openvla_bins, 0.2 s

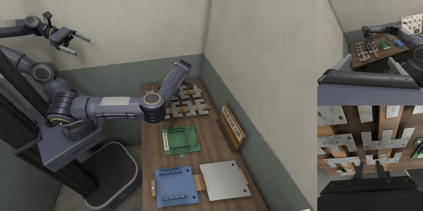R 48 -35 876, -34 70 63, 9 69 -72, 33. L -388 -297 725, 91 39 10, -27 78 -56, 110. Base. Camera 1508, -8 -71 -70

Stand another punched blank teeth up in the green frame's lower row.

129 132 133 128 128 128 76 128 128 128 128 128 128 255 128 128 128
